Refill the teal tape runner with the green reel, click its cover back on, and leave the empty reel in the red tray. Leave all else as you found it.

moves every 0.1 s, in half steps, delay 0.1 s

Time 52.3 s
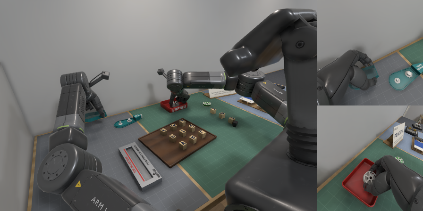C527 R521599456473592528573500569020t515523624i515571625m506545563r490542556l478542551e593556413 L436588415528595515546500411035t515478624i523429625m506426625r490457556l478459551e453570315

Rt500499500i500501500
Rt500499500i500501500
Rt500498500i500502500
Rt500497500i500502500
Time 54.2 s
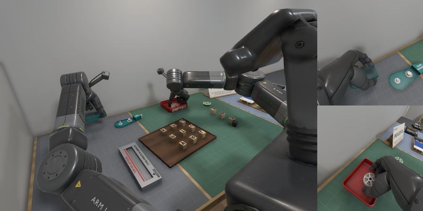C527 R521597456474592528573500569036t515512624i515582625m506544574r490541566l478539560e593556413 L436588415528595515546500411035t515478624i523429625m506426625r490457556l478459551e453570315

R507458499
R523466498
R544474498
R569482499501500501500
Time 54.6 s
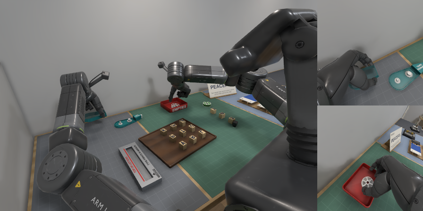C527 R522590456474592528573500569036t515512624i515582625m506544574r490541566l478539560e594552412 L436588415528595515546500411035t515478624i523429625m506426625r490457556l478459551e453570315

R589486500
R603490500500500503500e599498501
R608496499500500503500
R608504499501502501500
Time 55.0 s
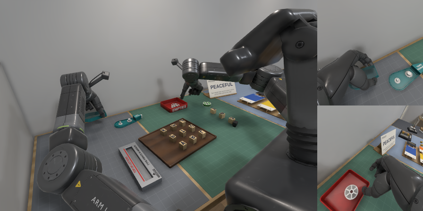C527 R539587456472592529572500569036t515512624i515582625m506544574r490541566l478539560e612551414 L436588415528595515546500411035t515478624i523429625m506426625r490457556l478459551e453570315

R603510497
R593512498501500501500
R579512498
R560508497
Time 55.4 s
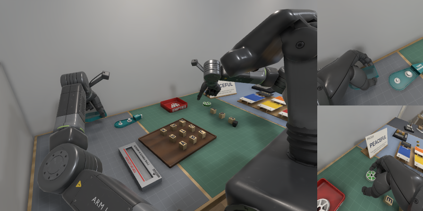C527 R560589456471591530573500569036t515512624i515582625m506544574r490541566l478539560e633555411 L436588415528595515546500411035t515478624i523429625m506426625r490457556l478459551e453570315

R540504499
R518500499
hold
hold
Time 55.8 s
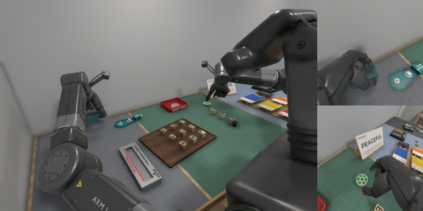C527 R570591456471591530573501569036t515512624i515582625m506544574r490541566l478539560e642557408 L436588415528595515546500411035t515478624i523429625m506426625r490457556l478459551e453570315

Lt501471491i498515496m501515495
hold
R496506501
R490520509
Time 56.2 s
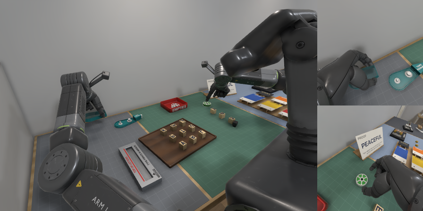C527 R570591456471591530573500569036t515512624i515582625m506544574r490541566l478539560e641557408 L436588415528595515546500411035t514478624i523429625m507426625r490457556l478459551e453570315

R487528515
R488528514
R491522508 Lt504470490
R494518503
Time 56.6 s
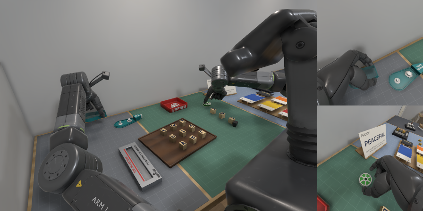C527 R567596459471591530573500569036t515512624i515582625m506544574r490541566l478539560e639559409 L436589415528595515546500411035t514478624i523429625m508426625r490457556l478459551e453570315

R496516501t500506500i500494500
R497516500t500512500i500489500
R499512501t500508500i500491500
Rt501504500i501497500
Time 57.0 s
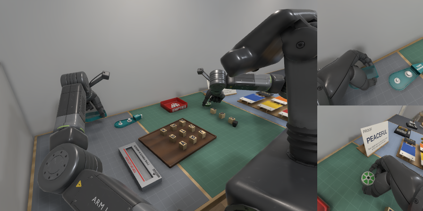C527 R566600460471591530573501569027t515517624i515576625m506544574r490541566l478539560e638560410 L436588415528595515546500411035t515478624i523429625m507426625r490457556l478459551e453570315

R500498497t501507499i501493499m500500497r500500498l501501498
Rt501513498i501488498r500500497
Rm500500497l501500497
R500494497t500514497i501486497m500500497r500500497l500500498
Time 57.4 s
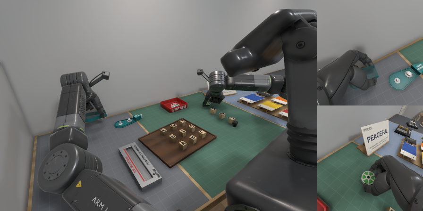C527 R566601460471591530573501569023t515521624i516573625m506544572r490541564l479540558e638561410 L436588415528595515546500411035t515478624i523429625m507426625r490457556l478459551e453570315

R501482499t500515497m500500497r500500497l500500498
R499466499m500500497r500500497l500500498
R493460495m500500497r500500497l501501498
R483462491501494501500 Lt505470490m499515495
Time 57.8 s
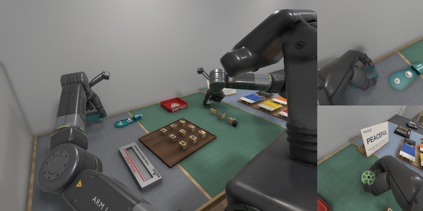C527 R566598460471591530573501569022t515521624i515573625m506544568r490541560l479540555e638560410 L436589415528595515546500411035t515478624i523429625m507426625r490457556l478459551e453570315

R461472481500484500500m500500497r500501497l500501498e480484505
R437480473500476500500e467484509
R417486465501468499500e454486512
R404488461500464500500m500501498r499501499l500501498e451486512
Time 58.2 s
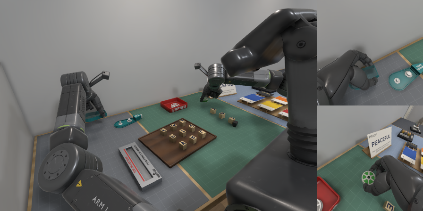C527 R559592457468591527566501575022t514521624i515573625m506544564r491541557l479541553e635557410 L436588415528595515546500411035t516478624i523429625m507427625r490457556l478459551e453570315

R400488459500462500500
R400484459501462501500
R401488458501462501500
R401490458500462500500
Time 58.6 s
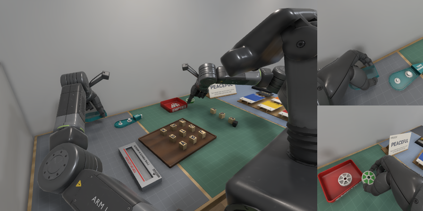C527 R538590449462591518544500590022t514521624i515573625m506545563r490542556l478542551e624554413 L436588415528595515546500411035t516478624i523429625m507427625r490457556l478459551e453570315

R400492459500462500500
R401492460501462501500
R401494460501462501500 Lt502470491
R400494459500462500500
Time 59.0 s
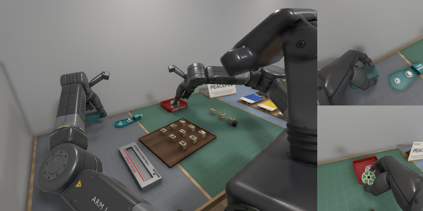C527 R517589441459591508518500598022t514521624i515573625m506545563r490542556l478542551e612553414 L436589415528595515546500411035t516478624i523429625m507427625r490457556l478459551e453570315

R400496459499462501500e434496496
R401498460500462503500
R401500460501462501500
R400502459500462500500
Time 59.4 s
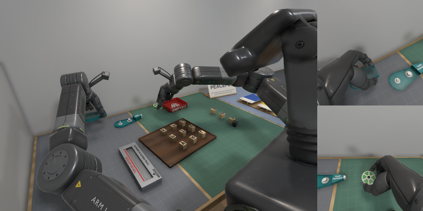C527 R496589432458591496491500600022t514521624i515573625m506545563r490542556l478542551e598552413 L436589415528595515546500411035t516478624i523429625m507427625r490457556l478459551e453570315

R400502459500462500500
R403502462501464501500
R411500465500466503500
R425500469500472503500
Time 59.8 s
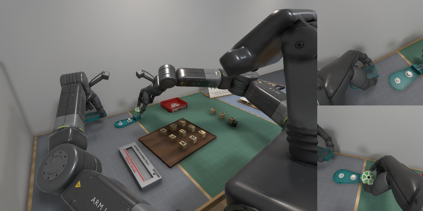C527 R475590424461591485464500593022t514521624i515573625m506545563r490542556l478542551e583554410 L436588415528595515546500411035t516478624i523429625m507427625r490457556l478459551e453570315

R449500477501480501500
R468498486501488501500
R487496495
R497498497
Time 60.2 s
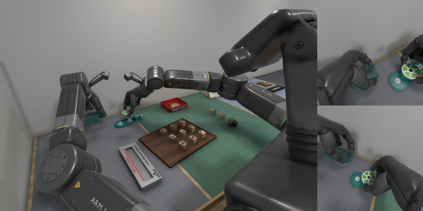C527 R463590419464591479450500587022t514521624i515573625m506545563r490542556l478542551e573556406 L436588415528595515546500411035t516478624i523429625m507427625r490457556l478459551e453570315

hold
hold
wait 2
R504498502500498500500
hold
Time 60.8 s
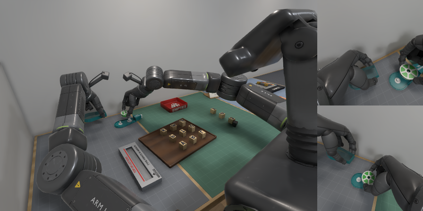C527 R462590418463591479450500586022t514521624i515573625m506545563r490542556l478542551e572556406 L436588415528595515546500411035t516478624i523429625m507427625r490457556l478459551e453570315

hold
hold
R489500488
R475504479
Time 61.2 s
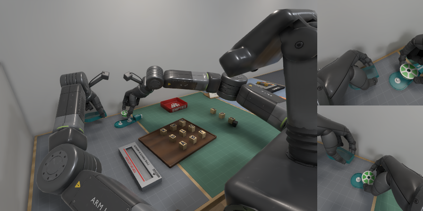C527 R462590419463591479449500586022t514521624i515573625m506545563r490542556l478542551e572557406 L436588415528595515546500411035t516478624i523429625m507427625r490457556l478459551e453570315

R470510476
R474510481
R484510488
R495508494
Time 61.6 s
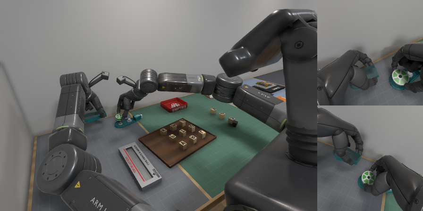C527 R456593414464591479449500586022t514521624i515573625m506545563r490542556l478542551e567557403 L436589415528595515546500411035t516478624i523429625m507427625r490457556l478459551e453570315

R500508497
R502508496
R501510499
R501510499
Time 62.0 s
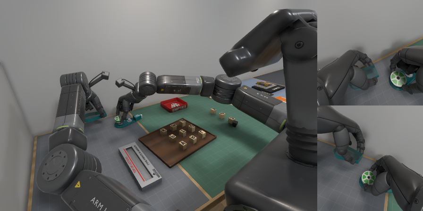C527 R456595414464591479449500586022t514521624i515573625m506545563r490542556l478542551e566559403 L436588415528595515546500411035t516478624i523429625m507427625r490457556l478459551e453570315

R503510500
R504510499
R504510499
R503510500
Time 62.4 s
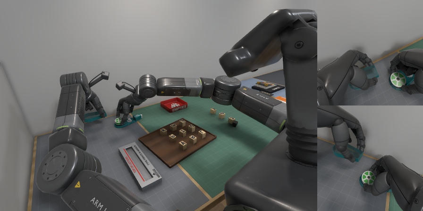C527 R456598414464591479449500586022t514521624i515573625m506545563r490542556l478542551e566560403 L436588415528595515546500411035t516478624i523429625m507427625r490457556l478459551e453570315

hold
hold
hold
hold
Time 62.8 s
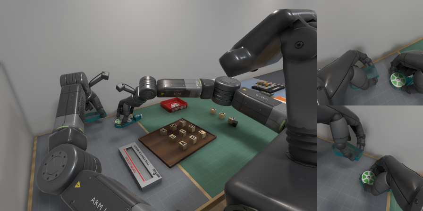C527 R456599414464591479449500586022t514522624i515572625m506545563r490542556l478542551e566561403 L436588415528595515546500411035t516478624i523429625m507427625r490457556l478459551e453570315

R503498497
Rt501510498i501490498r500501499
Rt500503500i500496500r500501500
R503496500t500499500i500501500r500499500 Lt502470490i499514496m498515496
Rt500499500i500501500r500499500
Rt500499500i500502500
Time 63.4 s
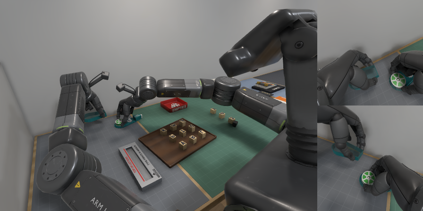C527 R456599414464591479449500586024t514520624i515574625m506545563r490542556l478542551e566561403 L436588415528595515546500411035t516478624i524429625m506427625r490457556l478459551e453570315

Rt500498500i500502500
Rt500494500i500505500m500500502r500500502l500499501
Rm500499506r500499504
Rt501497500m500498507r500499503l500499504
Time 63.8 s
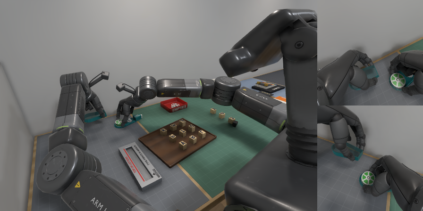C527 R456599414464591479449500586030t514516624i515578625m506545564r490542557l478541551e566561403 L436588415528595515546500411035t516478624i524429625m506427625r490457556l478459551e453570315

Rt501499500m500499507r500499506l500499503
Rm500500505l501499506
Rm500501504r500500504l501499504
R501494499r500500502l501499504
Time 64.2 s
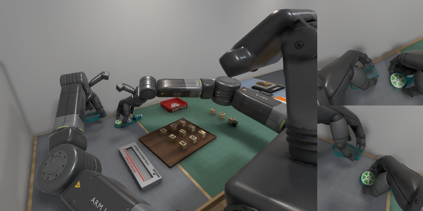C527 R456599414463591479449500586032t515514624i515579625m506543572r490540564l478540557e566561403 L436588415528595515546500411035t516478624i524429625m506427625r490457556l478459551e453570315

R501484499m500500501r500500502l500500502
R504472499t500498500i500502500
R510462499 L504496499
R520458501 L508496500
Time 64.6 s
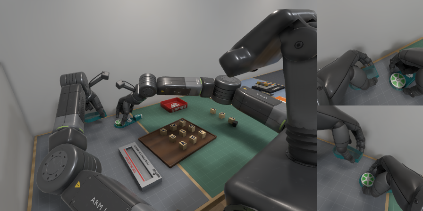C527 R456595414463591479449500586034t515513624i515580625m506544574r490540566l478539559e566559403 L436589415528595515546500411035t516478624i524429625m506427625r490457556l478459551e453570315

R545464502 L522494504
R575474505 L542492507500498500500t501470490m500515495e503496506
R597482508 L569492513499496501500e505498506
R607486510 L586490516499496501500e508500512
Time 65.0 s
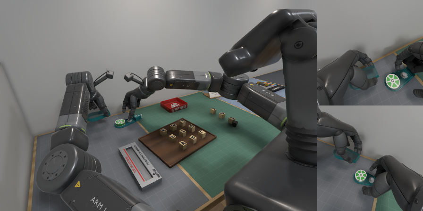C527 R467589415463591479449499586035t515512624i515581625m506544574r490540566l478539559e574556407 L441588416528595515547500412035t515478624i524429625m506427625r490457556l478459551e453570315

R606492509 L594498514499496499500e509508513
R597500508 L593508510499494499500
R573500506 L575514505
R548502502 L552518501500498500500
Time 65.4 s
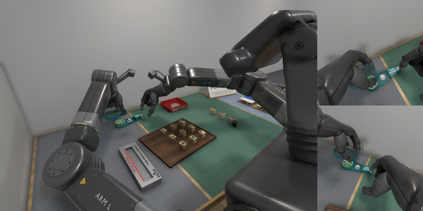C527 R487588417463590479449499586035t515512624i515581625m506544574r490540566l478539559e594556413 L460589419527595515550500414035t515478624i524429625m506426625r490457556l478459551e454571316

R523502501 L527522500
R507500499 L513524499
L503516497
L500504497
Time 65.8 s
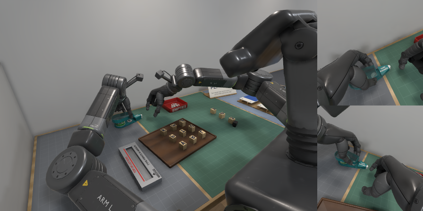C527 R491589417463591479449500586035t515512624i515581625m506544574r490540566l478539559e600556414 L465593420527595515551500414035t515478624i524429625m506426625r490457556l478459551e455574317

hold
hold
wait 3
R499498496 L499496499
hold
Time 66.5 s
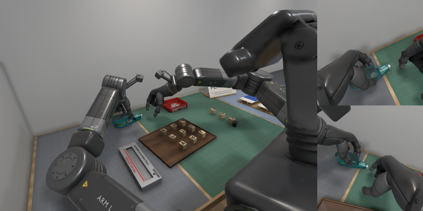C527 R491589417463591479449500586035t515512624i515581625m506544574r490540566l478539559e600556414 L465594420527595515551500414035t515478624i524429625m506426625r490457556l478459551e455575317

hold
L500498497
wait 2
L501504499
L501512499
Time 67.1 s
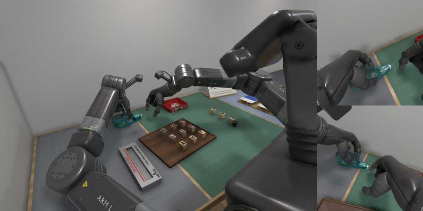C527 R491589417463591479449500586035t515512624i515581625m506544574r490540566l478539559e600556414 L465594420527595515551500414035t515478624i524429625m506426625r490457556l478459551e455575317

L501516499
L501512499
L503508500
L504508499
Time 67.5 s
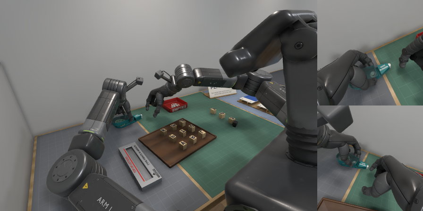C527 R491589417463591479449500586035t515512624i515581625m506544574r490540566l478539559e600556414 L465597420527595515551499414035t515478624i524429625m506426625r490457556l478459551e455577316

L503508497
L500506497
L500506497t503470490
L500512497
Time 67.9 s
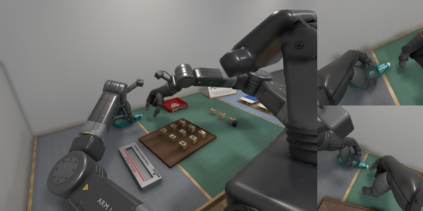C527 R491589417463591479449500586035t515512624i515581625m506544574r490540566l478539559e600556414 L465598420527595516550500414035t515478624i524429625m506427625r490457556l478459551e455578316

R500498500 L500516497
L499522499
L500526500
L501530499
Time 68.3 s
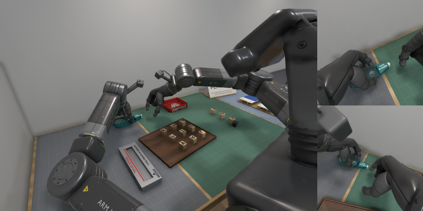C527 R491588417463591479449499586035t515512624i515581625m506544574r490540566l478539559e600556414 L465599420527595517550501414035t516478624i524430625m506427625r490457556l478459551e455578316

L500536497
L500542497
L500546497
L500550497
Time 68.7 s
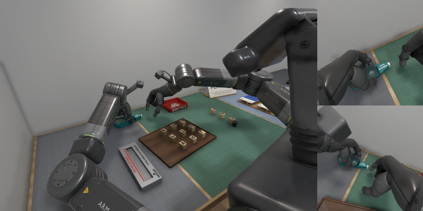C527 R491589417463591479449499586035t515512624i515581625m506544574r490540566l478539559e600557414 L465599420527595518550502414035t516478624i524430624m506427624r490457556l478459551e455579316

hold
L500550497
hold
hold
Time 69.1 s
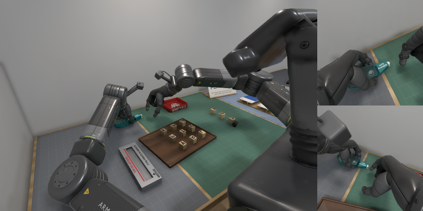C527 R491589417463591479449500586035t515512624i515581625m506544574r490540566l478539559e600557414 L465601420527595518550502413034t517478624i524430624m506428624r490457556l478459551e455580316

hold
L500526497
L500514497
L500502497e500490500
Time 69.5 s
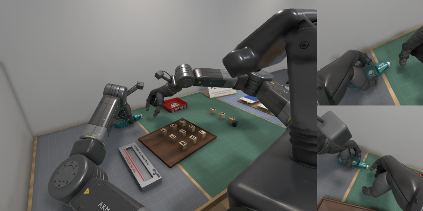C527 R491589417463591479449500586035t515512624i515581625m506544574r490540566l478539559e600557414 L465600420527595517550501413034t517478624i524430624m506428624r490457556l478459551e455580316

L500492497
L500480497
L502470496
L500464494
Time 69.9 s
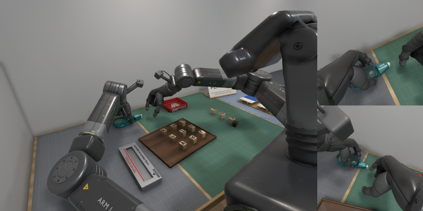C527 R491589418463591479449500586035t515512624i515581625m506544574r490540566l478539559e600557414 L465598420527595515550499414034t516478624i524430624m506427625r490457556l478459551e455578316

L499470493
L499482496
hold
hold
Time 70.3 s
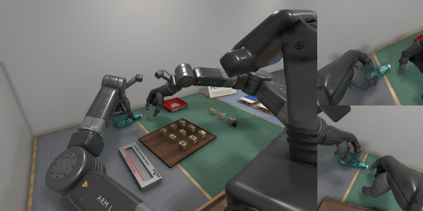C527 R491588417463591479449499586035t515512624i515581625m506544574r490540566l478539559e600556414 L465593420527595515551500414034t516478624i524430624m506427625r490457556l478459551e455575317

hold
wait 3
L500502497
hold
hold
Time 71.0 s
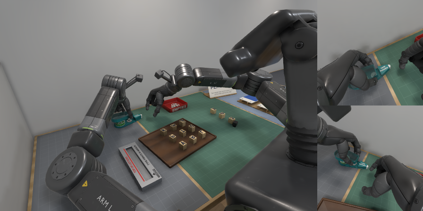C527 R491588417463591479449500586035t515512624i515581625m506544574r490540566l478539559e600556414 L465594420527595515550500414034t516478624i524430624m506427625r490457556l478459551e455575317

Lt503470491i498513497m500515495
hold
hold
L503504500501498501500
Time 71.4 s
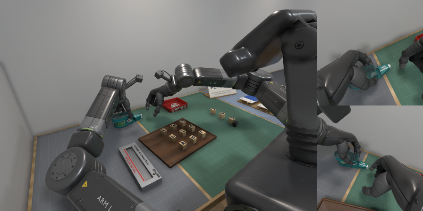C527 R491589417463591479449500586035t515512624i515581625m506544574r490540566l478539559e600556414 L465594420527595515551500414034t517478624i523429625m506427625r490457556l478459551e455575316

L506510503503496503500
L507514505503494506500
L507512505503494506500
L507510502
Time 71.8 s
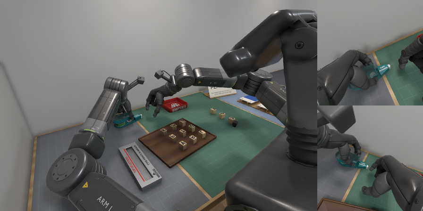C527 R491589417463591479449500586035t515512624i515581625m506544574r490540566l478539559e600556414 L465596420524595517553502415034t518478624i523429625m506427625r490457556l478459551e455576317

L506510500500498500500
R500498497 L503510500
L501510499
L501508499
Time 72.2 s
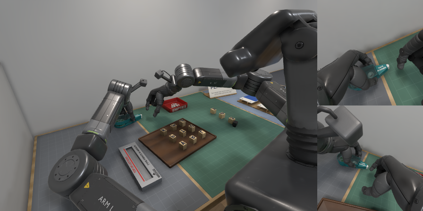C527 R491589417463591479449500586035t515512624i515581625m506544574r490540566l478539559e600556414 L466598421523596518554503416034t518478624i523429625m506427625r490457556l478459551e455577317

L501508499
L501506499t500471491i499514497
L500504497t500478494i499511498m499512497
L500502497t500492498i500504499m500504499
